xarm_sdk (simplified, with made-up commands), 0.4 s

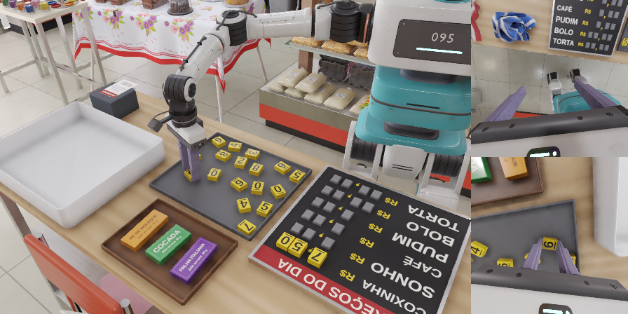R 437 -558 870, 0 0 -100, -56 -83 0, 35. L 266 158 1159, 0 0 -100, 0 -100 0, 128. Base. Camera 1171 -112 1573, -73 -31 -61, -36 93 -5
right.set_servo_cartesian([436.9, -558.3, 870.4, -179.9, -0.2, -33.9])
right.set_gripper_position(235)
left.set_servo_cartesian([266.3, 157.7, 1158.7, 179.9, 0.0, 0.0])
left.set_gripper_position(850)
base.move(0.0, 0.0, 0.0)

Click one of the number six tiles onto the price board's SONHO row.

right.set_servo_cartesian([436.8, -558.3, 885.8, -179.9, -0.2, -33.9])
right.set_gripper_position(168)
